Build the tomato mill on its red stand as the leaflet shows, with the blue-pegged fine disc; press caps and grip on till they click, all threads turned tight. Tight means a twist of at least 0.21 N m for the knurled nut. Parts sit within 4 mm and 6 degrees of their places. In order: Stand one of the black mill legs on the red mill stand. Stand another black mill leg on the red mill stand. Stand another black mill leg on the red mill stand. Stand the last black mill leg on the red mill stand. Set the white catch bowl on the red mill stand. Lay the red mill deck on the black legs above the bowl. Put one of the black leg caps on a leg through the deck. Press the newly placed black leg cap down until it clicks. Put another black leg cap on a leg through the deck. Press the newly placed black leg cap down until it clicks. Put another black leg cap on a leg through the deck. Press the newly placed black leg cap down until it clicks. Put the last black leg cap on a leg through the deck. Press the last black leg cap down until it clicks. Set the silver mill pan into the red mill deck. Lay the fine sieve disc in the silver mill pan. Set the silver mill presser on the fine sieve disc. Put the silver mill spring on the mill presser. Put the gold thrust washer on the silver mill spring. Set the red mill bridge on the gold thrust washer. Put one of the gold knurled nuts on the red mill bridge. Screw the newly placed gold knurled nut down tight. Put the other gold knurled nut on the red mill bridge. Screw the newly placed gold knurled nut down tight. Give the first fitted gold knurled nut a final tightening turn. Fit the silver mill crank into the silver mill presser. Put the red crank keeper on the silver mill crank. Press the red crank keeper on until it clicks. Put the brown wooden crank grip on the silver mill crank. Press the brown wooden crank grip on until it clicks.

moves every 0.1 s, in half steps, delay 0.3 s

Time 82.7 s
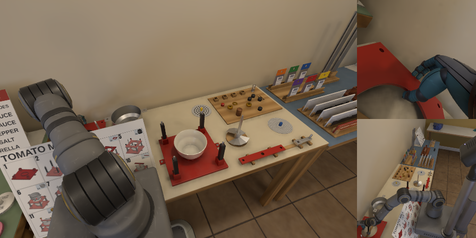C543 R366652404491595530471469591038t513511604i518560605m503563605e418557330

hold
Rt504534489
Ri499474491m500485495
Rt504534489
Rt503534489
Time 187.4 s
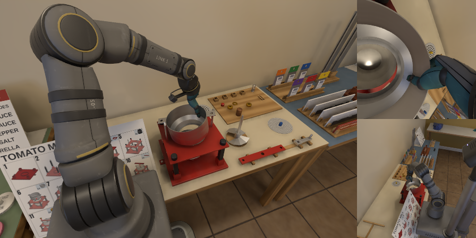C543 R517612373547579462486550586000t523541602i515546603m504544604e455522320

R505508498504500514500
R505510498505500517500
R505510498505500517500
R507510498505500517500
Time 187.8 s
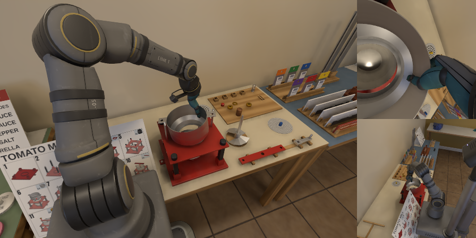C543 R518613373545581463484548586000t523541602i515546603m504544604e457522320

R507510498505500517500
R507510498505500517500
hold
hold
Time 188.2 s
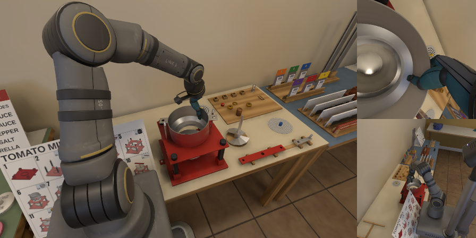C543 R518616373537586466480544588000t523541602i515546603m504544604e462522320

R500500500
hold
hold
hold
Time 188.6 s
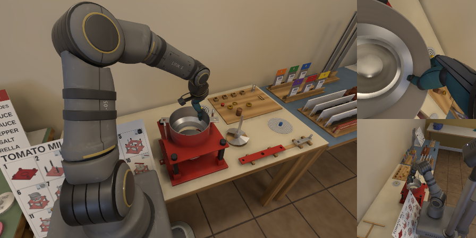C543 R519617372533588467478541588000t523541602i515546603m504544604e464522320

hold
Rt496510496i501491496
Rt500499500i500499500
Ri500501500m500501500
Rt500499500i500502500m500502500
Rt499498500i500502500m500503500
Rt499497500i500502500m500503500
Rt494485501i500511501m500509500
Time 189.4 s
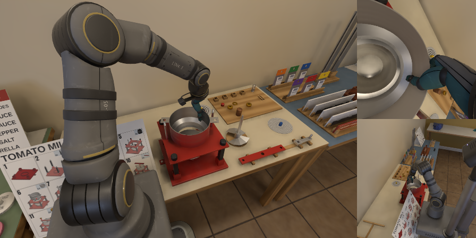C543 R519617372533588467478541588000t524540602i515548603m504546605e464522320

Rt491477501i500519501m500510500
R500498500502504501500t491483502i502516502m500511501
R501496503503518503500i502507501
R501494503504534508500t496497501i502499501
R503492503503544510500i502495500
